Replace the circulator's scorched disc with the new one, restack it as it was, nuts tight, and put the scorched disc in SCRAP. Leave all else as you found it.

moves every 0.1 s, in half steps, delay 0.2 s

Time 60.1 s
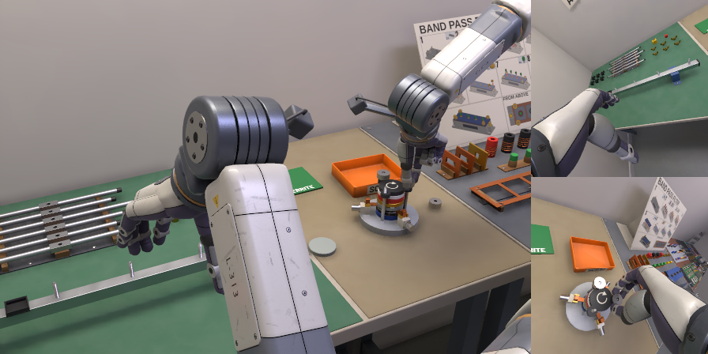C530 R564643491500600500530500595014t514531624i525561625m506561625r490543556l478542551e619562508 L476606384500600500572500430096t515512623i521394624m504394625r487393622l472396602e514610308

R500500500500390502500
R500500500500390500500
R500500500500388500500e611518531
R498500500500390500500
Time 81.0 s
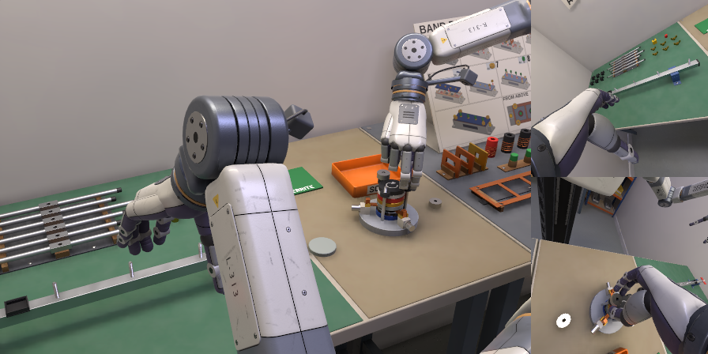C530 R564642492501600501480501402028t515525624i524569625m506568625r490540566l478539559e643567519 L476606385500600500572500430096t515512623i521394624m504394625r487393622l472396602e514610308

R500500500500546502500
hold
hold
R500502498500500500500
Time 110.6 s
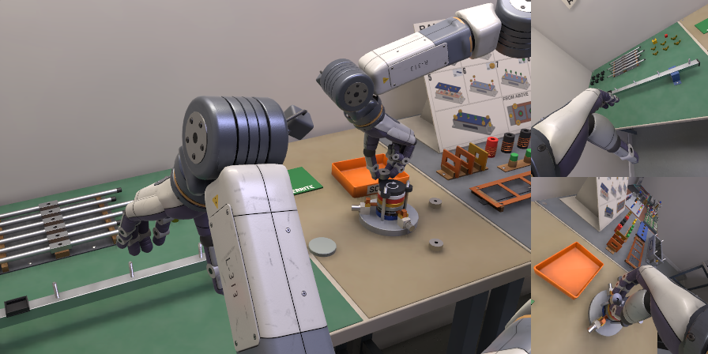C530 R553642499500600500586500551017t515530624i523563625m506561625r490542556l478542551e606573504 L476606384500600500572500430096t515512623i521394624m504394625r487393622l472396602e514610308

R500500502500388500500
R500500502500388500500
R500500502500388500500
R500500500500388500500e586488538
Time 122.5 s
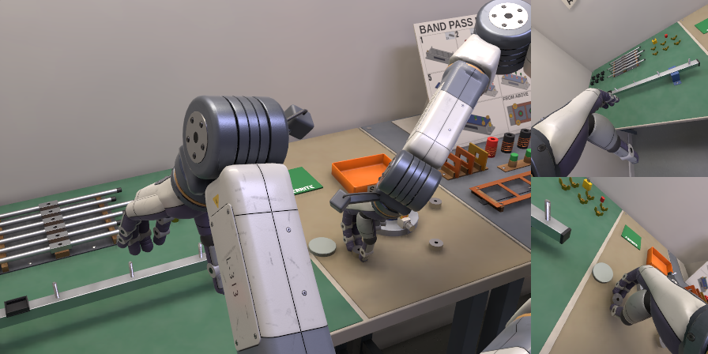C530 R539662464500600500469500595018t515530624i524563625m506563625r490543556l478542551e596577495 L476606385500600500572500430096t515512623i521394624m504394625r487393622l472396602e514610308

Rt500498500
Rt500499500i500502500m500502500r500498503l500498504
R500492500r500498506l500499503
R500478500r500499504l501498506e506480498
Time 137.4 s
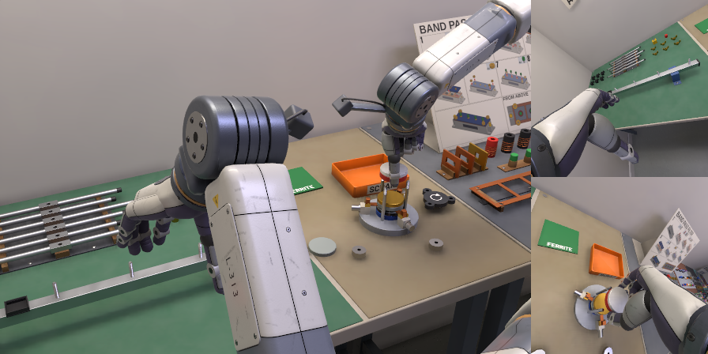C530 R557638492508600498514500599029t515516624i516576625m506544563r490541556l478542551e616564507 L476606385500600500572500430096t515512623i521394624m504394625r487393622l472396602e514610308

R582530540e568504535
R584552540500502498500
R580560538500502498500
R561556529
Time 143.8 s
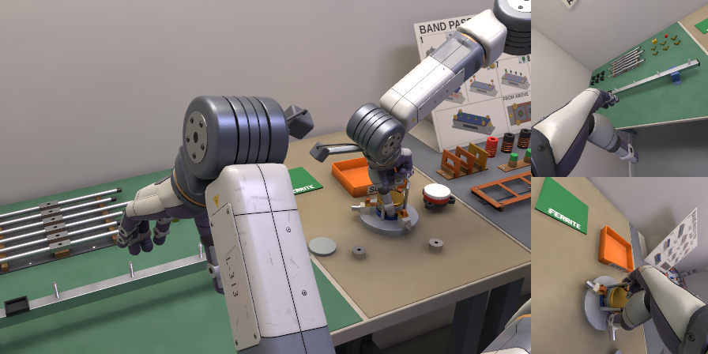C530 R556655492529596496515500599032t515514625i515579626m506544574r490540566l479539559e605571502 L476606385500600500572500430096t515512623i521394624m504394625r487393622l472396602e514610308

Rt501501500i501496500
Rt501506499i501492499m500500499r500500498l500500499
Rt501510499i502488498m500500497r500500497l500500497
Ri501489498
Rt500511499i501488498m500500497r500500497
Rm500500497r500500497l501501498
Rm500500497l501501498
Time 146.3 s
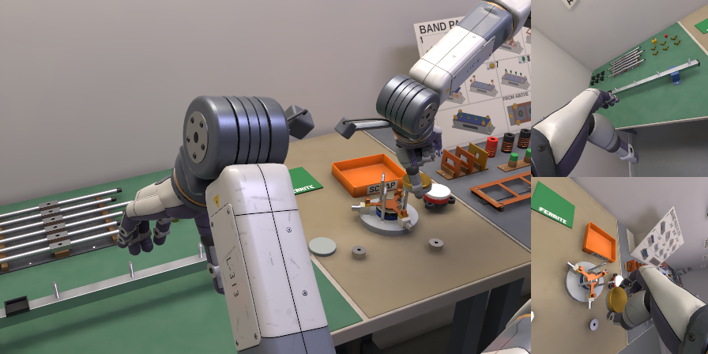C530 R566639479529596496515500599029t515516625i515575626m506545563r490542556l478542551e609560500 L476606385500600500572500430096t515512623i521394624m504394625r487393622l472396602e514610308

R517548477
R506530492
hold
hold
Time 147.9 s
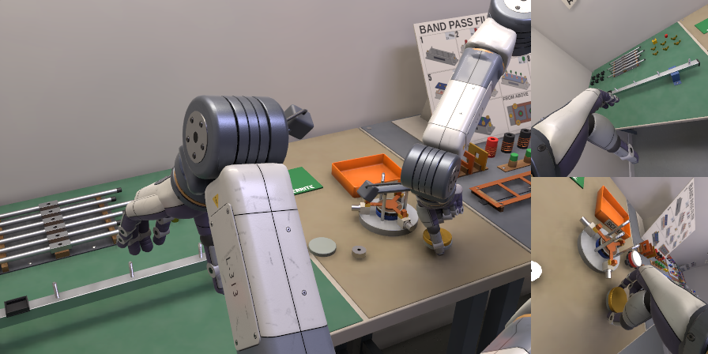C530 R574660470529595495516500599029t515516625i515575626m506545563r490542556l478542551e602570499 L476606385500600500572500430096t515512623i521394624m504394625r487393622l472396602e514610308

R500498500t499500500i500499500
Rt500498500i500502500
Rt500496500i500504500
R500498500t500494500i500508500m500499503r500499502l500499501
Rm500499507r500497503l501497503
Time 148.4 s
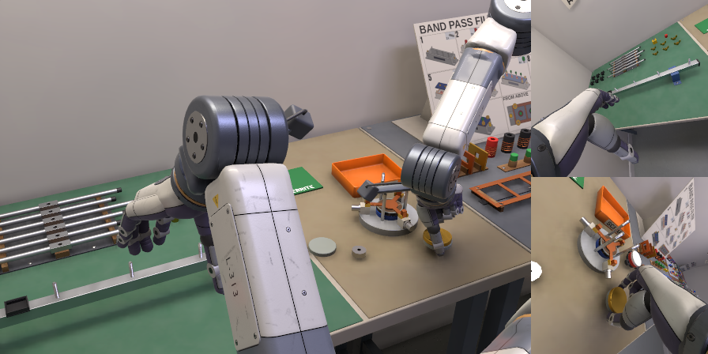C530 R574660470529596495516500599032t515514625i515577626m506545563r490542556l478542551e602570499 L476606385500600500572500430096t515512623i521394624m504394625r487393622l472396602e514610308

Rt500498500i500504500m500498507r500498506l500499504
R500492500m500499507l500499503
R500478500t500501500m500500505l500499506
R500470500r500500502
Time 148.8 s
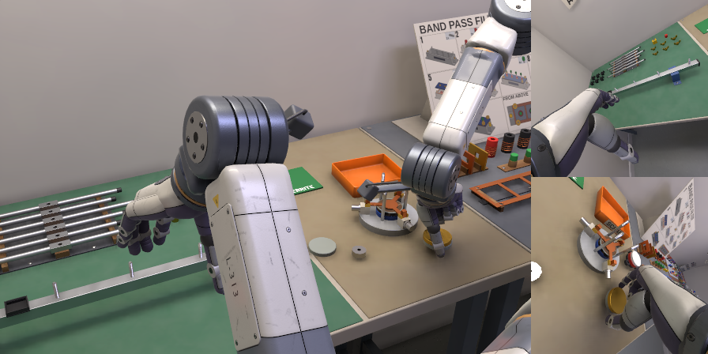C530 R574660470529596495516500599039t515509625i515584626m506543569r490540560l478540554e602570499 L476606385500600500572500430096t515512623i521394624m504394625r487393622l472396602e514610308

R500468500m500501502r500500502
R500474500r500500502
Rr500500502
Rr500500502
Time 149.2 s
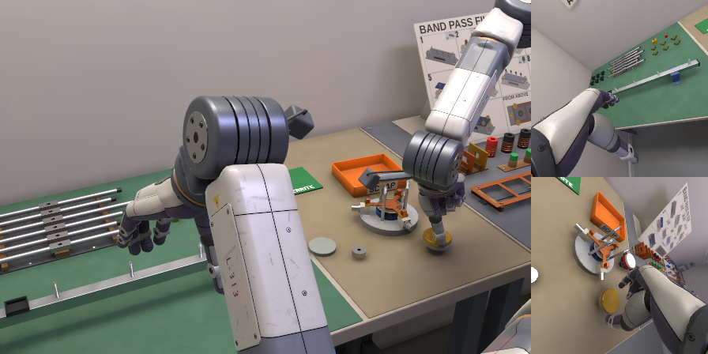C530 R574654470529596495516500599039t515510625i515584626m506544574r490540563l478539559e604567499 L476606385500600500572500430096t515512623i521394624m504394625r487393622l472396602e514610308

Rr500500502
hold
R500496500t500505500i500495500l501500500
R500478500t500511500i500489500
R496456502500494502500i500489500
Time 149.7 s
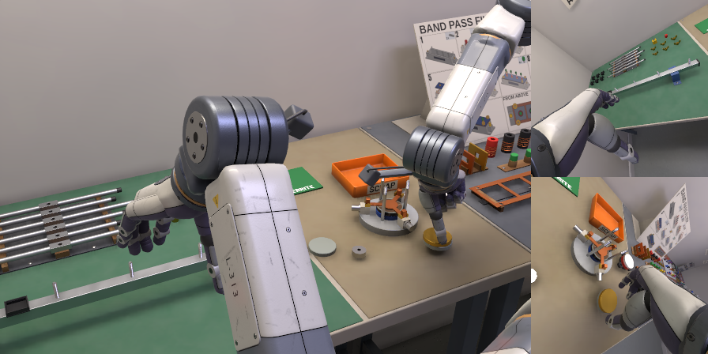C530 R574653470529596495516500599039t515510625i515584626m506544574r490540566l478539559e604566499 L476606385500600500572500430096t515512623i521394624m504394625r487393622l472396602e514610308

R483436513498472506500t500510500i500488500
R471430525496448510500t500510500i500488500
R456442536493424514500t500510500i500493500e567460527
R448460543491408516500t500504500i500495500
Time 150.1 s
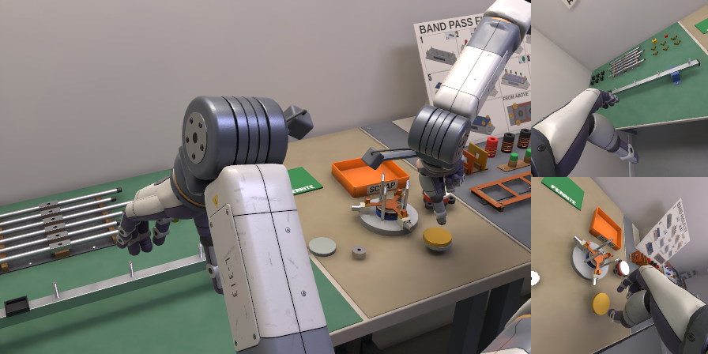C530 R572643471527596498503501600021t515521625i515571626m506544574r490540566l479539559e608561500 L476606384500600500572500430096t515512623i521394624m504394625r487393622l472396602e514610308

R444472549487400515500t500501499i500497499
R443476551485400513500t501504498i501493498m500500499r500500499
R443476551483400511500t500503500i500499500m500500501r500501500
R444478549482402507500e590542550
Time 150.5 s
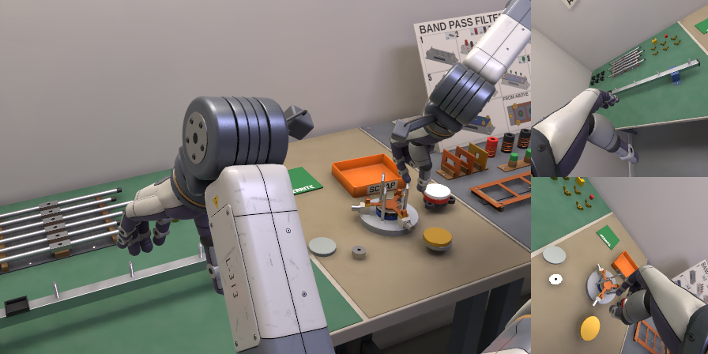C530 R561635480517598504444506582011t515528624i515563625m506544574r490540566l479539559e624557508 L476606384500600500572500430096t515512623i521394624m504394625r487393622l472396602e514610308

R446492547482408505500m500500501r500500501e566548539
R448508545484416503500
R462528532488440501500
R477538517492466502500
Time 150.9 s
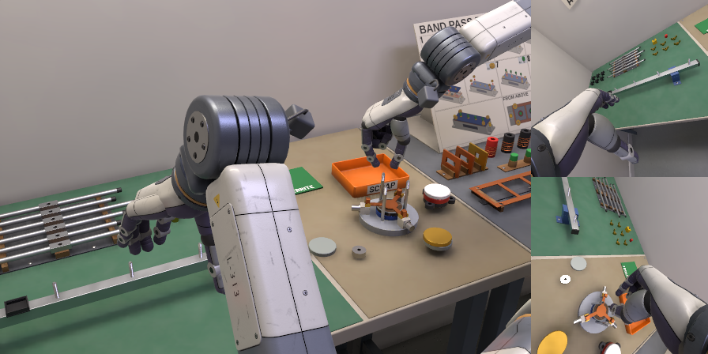C530 R550632490511599502405510529008t515530625i515563626m506544575r490540566l479539559e641565518 L476606385500600500572500430096t515512623i521394624m504394625r487393622l472396602e514610308

R492530506
R500514500
hold
hold
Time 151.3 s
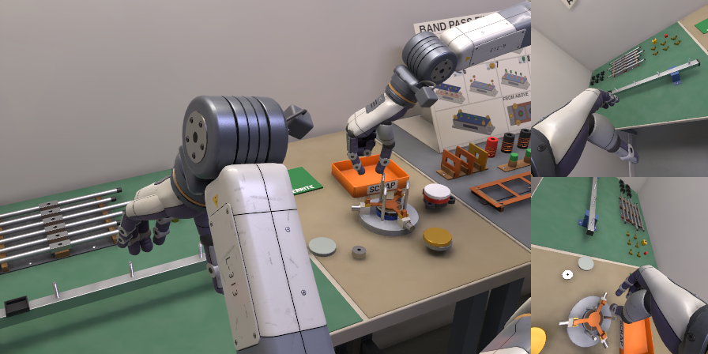C530 R546638493510599499401510507008t515530625i515563626m506544575r490540566l479539559e642573521 L476606385500600500572500430096t515512623i521394624m504394625r487393622l472396602e514610308

hold
R498508500
R498518500
R498530500
R500538502
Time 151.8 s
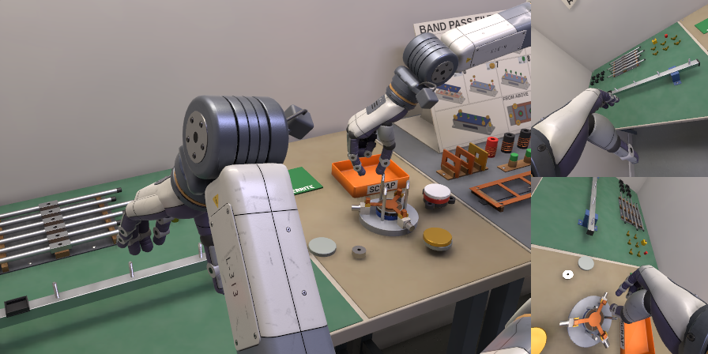C530 R546638493510599499401510508008t515530625i515563626m506544575r490540566l479539559e642574521 L476606385500600500572500430096t515512623i521394624m504394625r487393622l472396602e514610308

R500546500
R500546500
R500540500
R500532500
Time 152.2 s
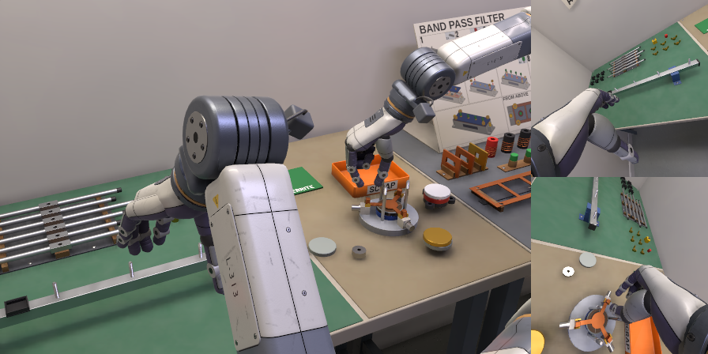C530 R546646493510599499401510508008t515530625i515563626m506544575r490540566l479539559e641577522 L476606385500600500572500430096t515512623i521394624m504394625r487393622l472396602e514610308

R500524500
R500518500
hold
hold
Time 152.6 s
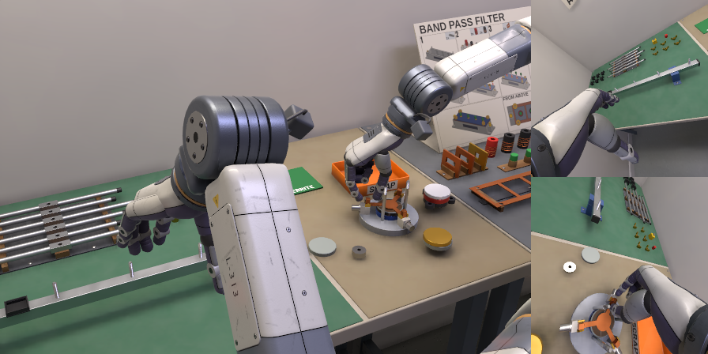C530 R546653493510599499401510508008t515530625i515563626m506544575r490540566l479539559e639581522 L476606385500600500572500430096t515512623i521394624m504394625r487393622l472396602e514610308

hold
Rt500506500i501494500
hold
Rt500506500i501493500
Rt500506500i500493500
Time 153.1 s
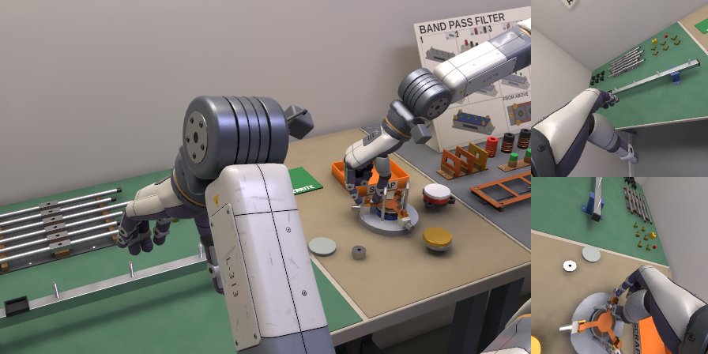C530 R546654493510599499401510508007t515531625i516562626m506544575r490540566l479539559e639581522 L476606385500600500572500430096t515512623i521394624m504394625r487393622l472396602e514610308

Rt500506500i500494500
Rt500504498i500495498r500500499
Rt501509496i502491496m500500498r500500498l500501499
Rt501514494i502487494m500500497r500500497l500500497
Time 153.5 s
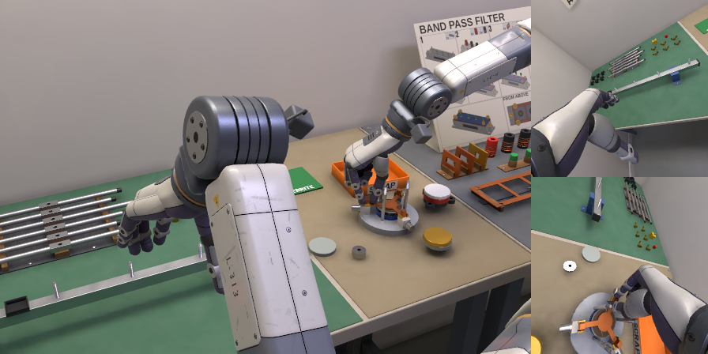C530 R546654493510599499401510508000t515536626i516556627m506544575r490540566l479539559e639581522 L476606385500600500572500430096t515512623i521394624m504394625r487393622l472396602e514610308

Rm500500497r500500497l501500497
Ri502487495m500500497r500500497l501500497
Rm500500497r500500497l501501497
Rm500500497r500500497
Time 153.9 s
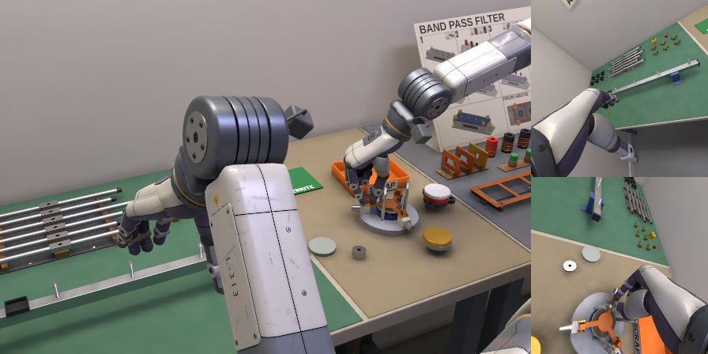C530 R546654493510599499401510508000t515537624i516555625m506544572r490540564l479539557e639581522 L476606385500600500572500430096t515512623i521394624m504394625r487393622l472396602e514610308

Rm500500497r500500497l500500498
Rm500500497r500500497l500500498
R500492500e500488498
R500476500m500500497r500501498l500501498
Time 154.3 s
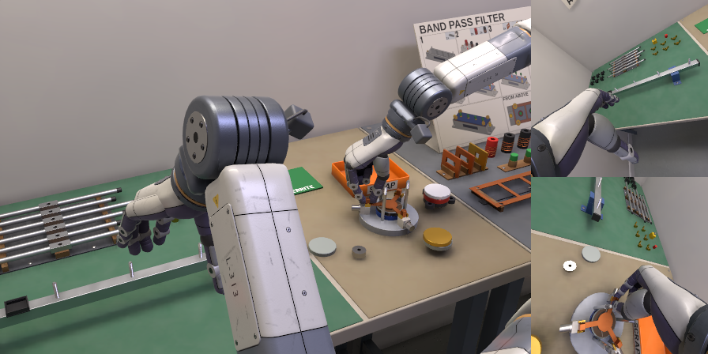C530 R546654493510599499401510508000t515537624i516555625m506544569r490540560l479540554e639581522 L476606385500600500572500430096t515512623i521394624m504394625r487393622l472396602e514610308

R500462500
R500458500
R500456500m500501497r499501499l500501499
R500456500
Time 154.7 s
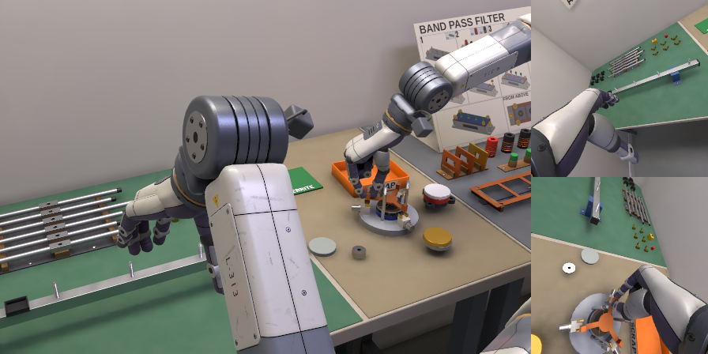C530 R546650493510599499401510508000t514537624i516555625m506544565r491541558l479540552e640578522 L476606385500600500572500430096t515512623i521394624m504394625r487393622l472396602e514610308

R500456500
R500454500t502513496r500501499
R494444502500502498500
R486432509500504498500
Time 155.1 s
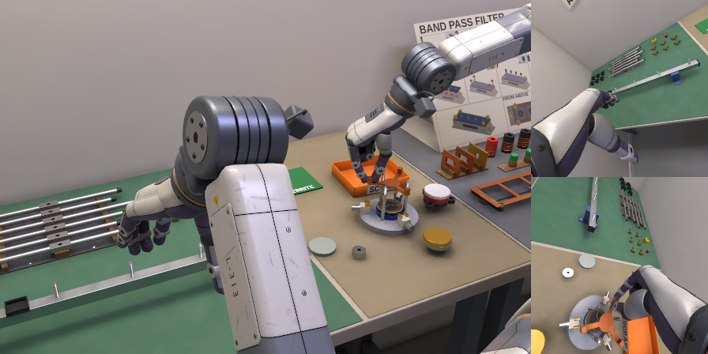C530 R546641493510599499401510508000t514537624i516555625m506545563r490541557l478541551e641575521 L476606385500600500572500430096t515512623i521394624m504394625r487393622l472396602e514610308

R463450520500512500500e475472485
R440498537500522500500
R422540546500530498500
R415558552500532500500
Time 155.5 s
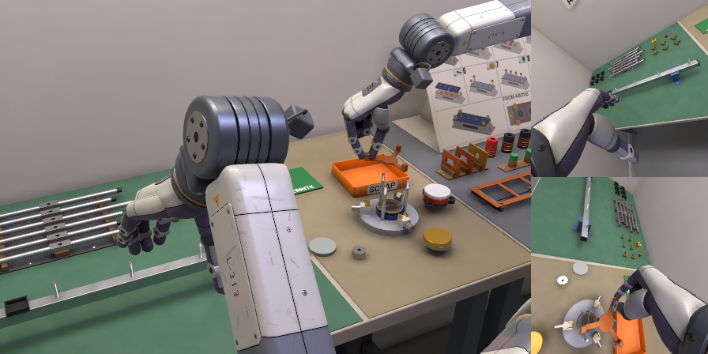C530 R542630495510599499401510512000t515537624i516555625m506545563r490542556l478541551e640570520 L476606385500600500572500430096t515512623i521394624m504394625r487393622l472396602e514610308

R420564548500530500500
R428572545500528500500
R442580533502522502500
R465588522502514502500
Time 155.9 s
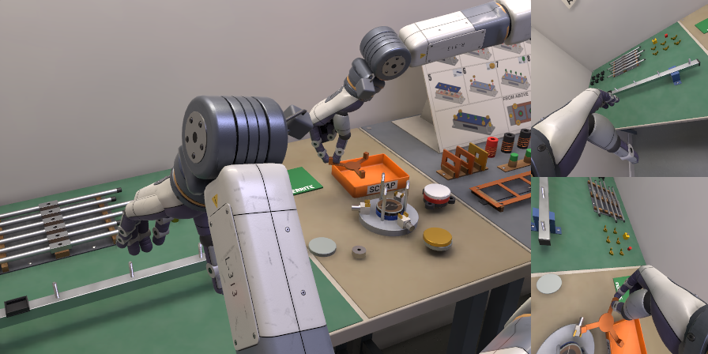C530 R527639505511599496406512532000t515537624i516555625m506545563r490542556l478541551e625574516 L475606385500600500572500430096t515512623i521394624m504394625r487393622l472396602e514610308

R485582511
R496564504
R500542500
R500526498
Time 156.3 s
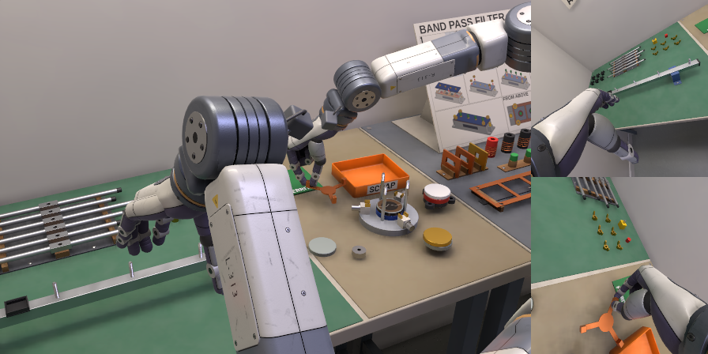C530 R518656510510599495410511542000t515537624i516555625m506545563r490542556l478541551e616584513 L475606385500600500572500430096t515512623i521394624m504394625r487393622l472396602e514610308

R500514500
hold
R500502500500502500500
hold
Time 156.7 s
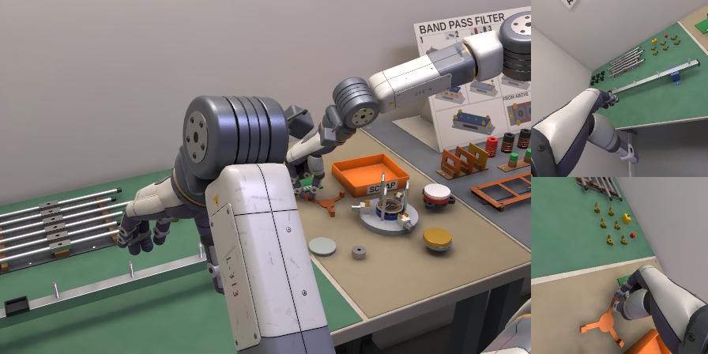C530 R518662510510599495410511542000t515537624i516555625m506545563r490542556l478541551e615587513 L476606385500600500572500430096t515512623i521394624m504394625r487393622l472396602e514610308

hold
Rt502510497i502490497r500501500
R500498500t501503499i501497499
Rt500499500i500501500r500499500
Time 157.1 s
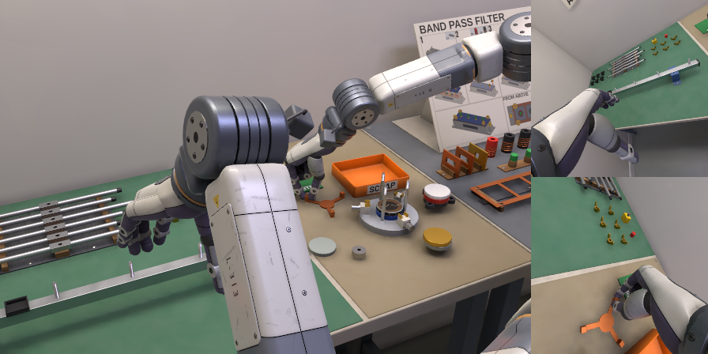C530 R518662510510599495410511542000t515537624i516555626m506545563r490542556l478541551e615587513 L476606385500600500572500430096t515512623i521394624m504394625r487393622l472396602e514610308

Rt500497500i499503500r500499500
Rt500495500i499505500
Rt500493499i499507499m500499505r500500503l500500503
Rt500496500m500499504r500499504l500499503
Rm500499508r500499508l501498506
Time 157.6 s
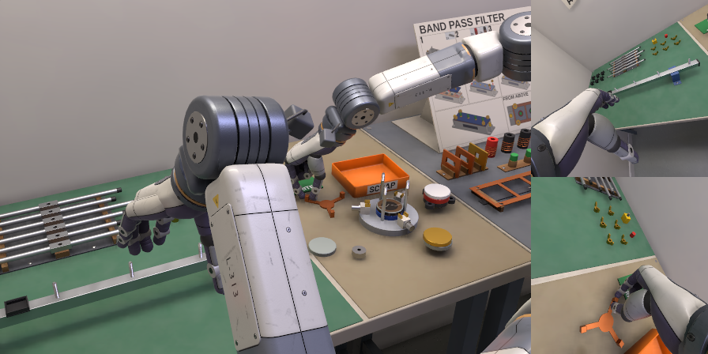C530 R518662510510599495410511542004t515533625i516559626m506545563r490542556l478541551e615587513 L476606385500600500572500430096t515512623i521394624m504394625r487393622l472396602e514610308

R502488500t500491500i499510500m500500504l500499503
R502464498t501480500i500520501m500501504e502472498
R514440493504514498500m500500502r500500502l500500502e510448496
R535424482512536497500t500488500m500500502
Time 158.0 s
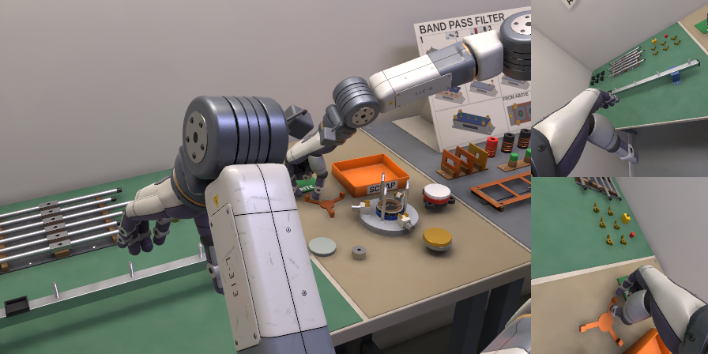C530 R518660510510599495410511542015t515526624i515568625m507544570r490540564l478540556e615587513 L476606385500600500572500430096t515512623i521394624m504394625r487393622l472396602e514610308

R562428469518560491500m500499503r500500501
R582438460523580487500l500500502
R592450456525590481500
R594454457523594477500
